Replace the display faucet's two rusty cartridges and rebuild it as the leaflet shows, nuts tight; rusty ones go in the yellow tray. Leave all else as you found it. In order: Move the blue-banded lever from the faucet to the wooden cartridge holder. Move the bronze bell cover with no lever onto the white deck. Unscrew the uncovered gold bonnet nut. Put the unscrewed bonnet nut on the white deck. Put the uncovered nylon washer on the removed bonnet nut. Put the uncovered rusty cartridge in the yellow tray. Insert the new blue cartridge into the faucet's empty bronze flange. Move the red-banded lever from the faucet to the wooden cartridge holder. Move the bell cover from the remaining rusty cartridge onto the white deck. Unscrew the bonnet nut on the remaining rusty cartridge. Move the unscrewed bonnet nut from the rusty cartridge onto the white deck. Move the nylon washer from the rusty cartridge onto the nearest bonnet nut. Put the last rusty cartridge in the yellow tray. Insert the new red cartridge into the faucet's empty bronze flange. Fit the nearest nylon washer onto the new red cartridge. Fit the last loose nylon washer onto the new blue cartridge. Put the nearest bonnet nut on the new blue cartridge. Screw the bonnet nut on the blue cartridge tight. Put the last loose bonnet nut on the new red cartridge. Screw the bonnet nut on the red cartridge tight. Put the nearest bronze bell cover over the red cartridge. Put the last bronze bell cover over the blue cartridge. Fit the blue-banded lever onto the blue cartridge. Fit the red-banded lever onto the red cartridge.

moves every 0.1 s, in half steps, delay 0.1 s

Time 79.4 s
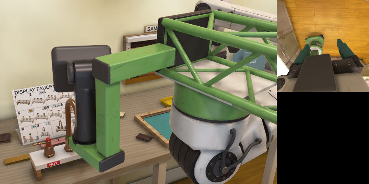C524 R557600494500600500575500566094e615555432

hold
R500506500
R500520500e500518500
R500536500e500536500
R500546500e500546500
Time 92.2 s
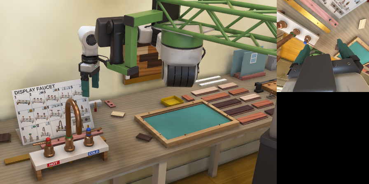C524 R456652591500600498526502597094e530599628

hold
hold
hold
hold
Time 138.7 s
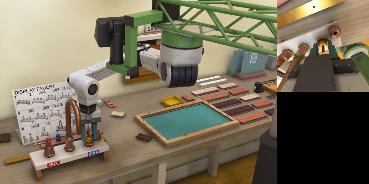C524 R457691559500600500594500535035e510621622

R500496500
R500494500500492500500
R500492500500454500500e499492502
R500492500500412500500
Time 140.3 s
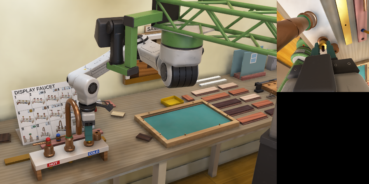C524 R457690559500600500470500595026e506610622

R500500500500496500500
hold
hold
R502486501
R502470501
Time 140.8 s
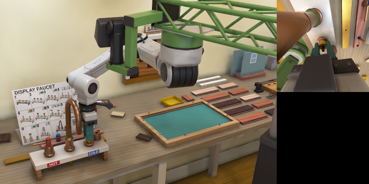C524 R457690559500600500459500591026e506609622

R500452500
R504444500
R525452498
R549472498
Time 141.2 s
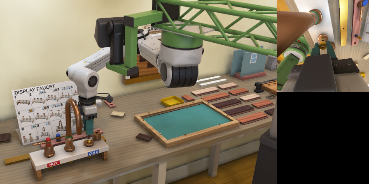C524 R458682559500600500459500591026e507604623

R562500500
R561528502
R539556500
R513570500e504550502
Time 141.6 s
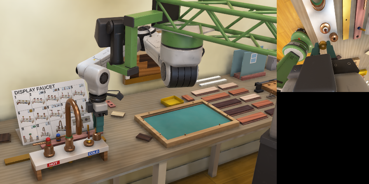C524 R467680559500600500459500591026e515602625

R501562498e495546497
R500546500e495536496
R500528500e497522497
R500518500e500510500
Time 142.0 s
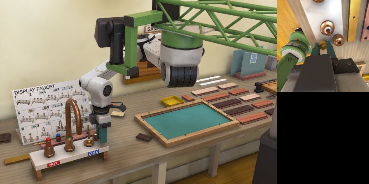C524 R471694559500600500459500591026e515611625

R500510500e500504500
R500508500
R500504500
hold
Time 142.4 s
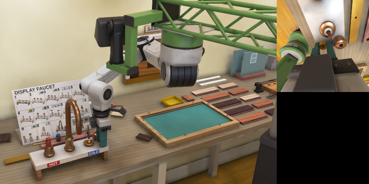C524 R471697559500600500459500591026e515613625

hold
R500508500500500500510
R500512500
R500514500
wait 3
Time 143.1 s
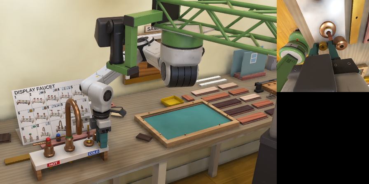C524 R471698560500600500459500591036e515614625

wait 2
R501496498
R501486498
R500474500
R500466500500502500500
R500466500500516500500
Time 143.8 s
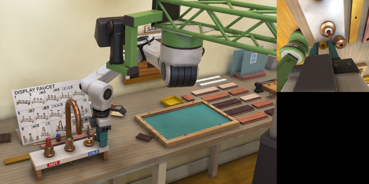C524 R471695559500600500459500591036e515612625

R500468500500532500500
R502472501500540500500
R500472500500540500500
R500472500500540500500e506500501
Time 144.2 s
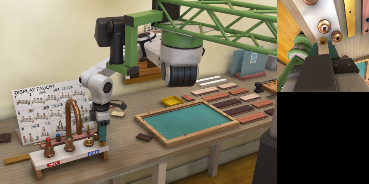C524 R471689559500600500477500597036e516609625

R500472500500540500500
R500474500500538500500
R496474500500538500500
R492480498500540500500
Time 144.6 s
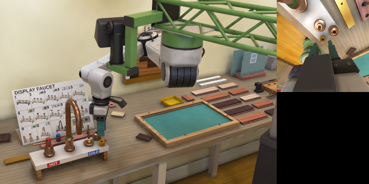C524 R471683560500600500506500600036e517608626

R489484499500540500500
R485488500500540500500
R478492501500540500500
R474498499500538500500
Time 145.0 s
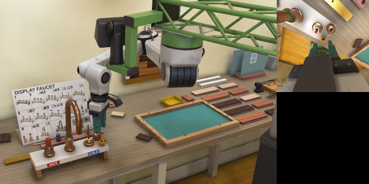C524 R468679560500600500535500594036e516607626

R474500499500538500500
R473500501500540500500
R473498501500540500500
R474500499500540500500
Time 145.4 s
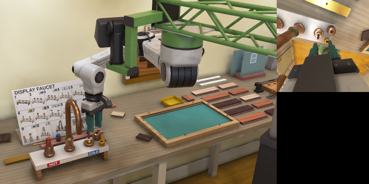C524 R463679560500600500560500580036e512608624

R478504499499540502500e491518496
R482512501499538502500
R488518501500536500496
R494526499500522500500
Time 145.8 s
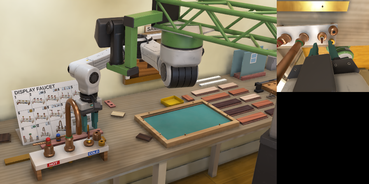C524 R458680559500600500578500562036e510611623

R500532500500508500500
R500530500
R500524500
R500514500
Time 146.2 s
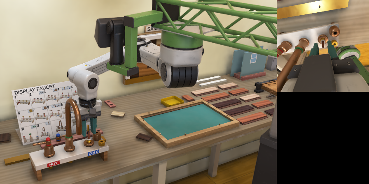C524 R457686560500600500586500551032e509615623

hold
hold
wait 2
R501512498500500500495
R503522499500500500481
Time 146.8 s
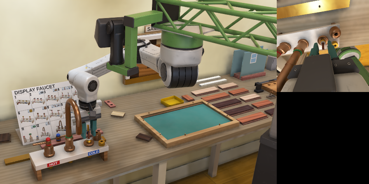C524 R457688560500600500586500551032e509616623

R503518499
R500506500
hold
R500500500
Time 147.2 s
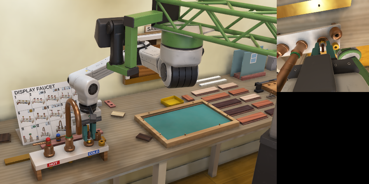C524 R457691559500600500586500551020e509618622

hold
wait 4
R500486500
R500470500
R500452500
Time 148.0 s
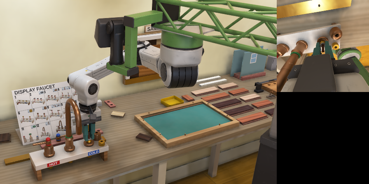C524 R457691559500600500586500551017e509617622

R506446501
R533454500
R560474499e542488515
R564512499e545516512
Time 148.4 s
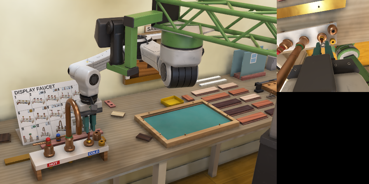C524 R460681560500600500586500551017e511611624

R553548500e540532509
R531562499
R512554499
R500536500
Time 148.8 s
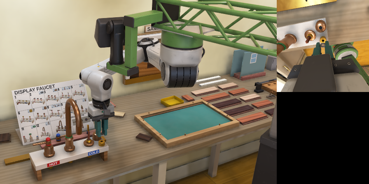C524 R471688559500600500586500551017e519616626

R500520500
R500512500
R500510500
hold
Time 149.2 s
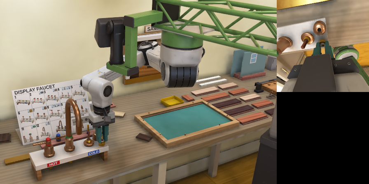C524 R471694560500600500586500551017e519619625

hold
R500502500500500500510
hold
R500500500
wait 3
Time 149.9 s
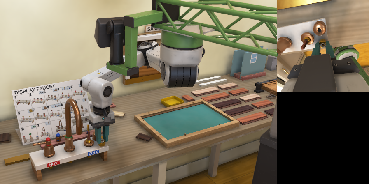C524 R471694560500600500586500551026e519619625

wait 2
R500492500
R501482498498500499500
R503468495486500492500
R505456494474500484500
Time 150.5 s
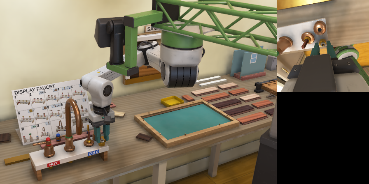C524 R471692559500600499586500551027e519618625

R503452495467500481500
R499454493465500480500
R489462495465500480500
R481472498465500480500e503534495
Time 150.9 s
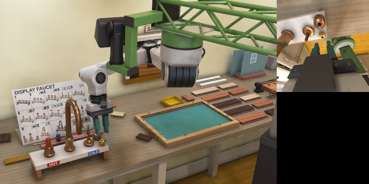C524 R471683558513597478586500551027e524618627

R470482499465500480500
R462490500465500480500
R460494501465500480500
R462496502465500480500
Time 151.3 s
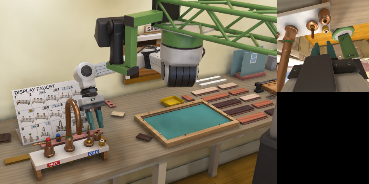C524 R465678558527585455586500551027e522625625

R469506501467500481500
R478516499471500482495
R489526499481500489500
R496532498
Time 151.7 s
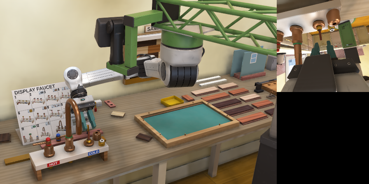C524 R459679558537569438586500551027e515634620

R501532498
R500528500
R500518500
hold
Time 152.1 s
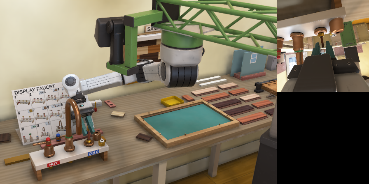C524 R458685558539564434586500551022e515638619

hold
R500498500500500500478
hold
R500500500
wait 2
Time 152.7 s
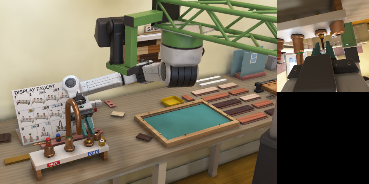C524 R458687558539564434586500551022e515639618

hold
hold
hold
hold
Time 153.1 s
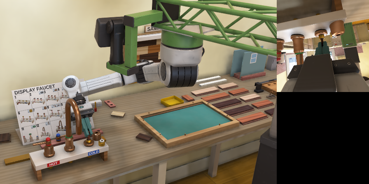C524 R458687558539564434586500551005e515639618

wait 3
R500486500
R500472500
R500458500
R501452503500502500500
R500442509507512503500
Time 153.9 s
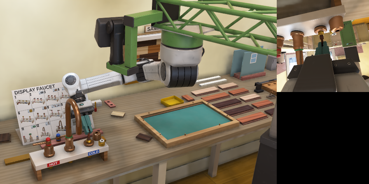C524 R458683558539565434586500551005e515637619

R504446515516524508500
R513460524522530510500
R520474533522530510500
R525482547523530508500
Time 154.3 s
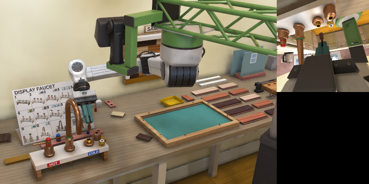C524 R459672561527573437592500539005e523629624

R530490554523530506500
R537496559524530505500
R540500562522530504500
R542502566523530502500
